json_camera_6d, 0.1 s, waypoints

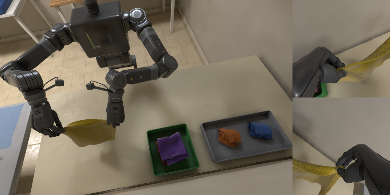R -364 132 618, 12 59 80, 22 77 -61, 0, tips 13 44 122, 23 57 126, 4 59 127, -13 50 122, -27 52 109. L -171 117 695, -25 52 81, -14 -85 50, 0, tips 15 -42 125, 22 -52 126, 2 -49 125, -12 -47 122, -28 -49 109. Base. Camera 910, -10 -49 -87
{"right": {"position": [-0.364, 0.132, 0.618], "rotation": [0.968, -0.250, 0.035, 0.220, 0.765, -0.605], "gripper": 0.000, "thumb": [0.013, 0.044, 0.122], "index": [0.023, 0.057, 0.126], "middle": [0.004, 0.059, 0.127], "ring": [-0.013, 0.050, 0.122], "little": [-0.027, 0.052, 0.109]}, "left": {"position": [-0.171, 0.117, 0.695], "rotation": [-0.957, -0.011, -0.290, -0.143, -0.852, 0.504], "gripper": 0.000, "thumb": [0.015, -0.042, 0.125], "index": [0.022, -0.052, 0.126], "middle": [0.002, -0.049, 0.125], "ring": [-0.012, -0.047, 0.122], "little": [-0.028, -0.049, 0.109]}, "base": [0.000, 0.000, 0.000]}

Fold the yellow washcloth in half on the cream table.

{"right": {"position": [-0.359, 0.160, 0.636], "rotation": [0.963, -0.265, 0.041, 0.244, 0.801, -0.546], "gripper": 0.000, "thumb": [0.019, 0.069, 0.109], "index": [0.020, 0.040, 0.118], "middle": [0.004, 0.047, 0.121], "ring": [-0.013, 0.050, 0.122], "little": [-0.027, 0.052, 0.109]}, "left": {"position": [-0.155, 0.128, 0.666], "rotation": [-0.994, 0.053, -0.096, -0.094, -0.861, 0.500], "gripper": 0.000, "thumb": [0.019, -0.076, 0.107], "index": [0.019, -0.031, 0.116], "middle": [0.004, -0.039, 0.120], "ring": [-0.012, -0.047, 0.122], "little": [-0.028, -0.049, 0.109]}, "base": [0.000, 0.000, 0.000]}
